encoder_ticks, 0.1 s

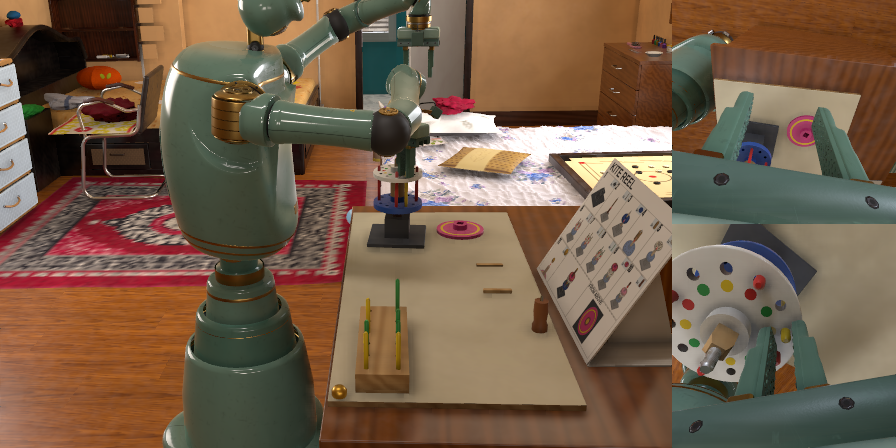R joints 93 16 -81 104 128 -122 84, 421 -13 200, 0 1 -100, 71 -71 0, 15. L joints 132 59 -100 96 160 -135 -8, 462 345 374, 1 0 -100, 99 -11 1, 52. Torso joints 311. Base. Camera 382 -1775 730, -7 93 -35, 100 6 -3
3105,2227,1128,3229,3510,664,3007,15,3546,2715,911,3136,3869,507,1962,52,311,0,0,2048

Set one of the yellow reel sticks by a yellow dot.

3104,2226,1128,3228,3509,664,3007,22,3546,2714,911,3135,3869,506,1962,52,311,0,0,2048
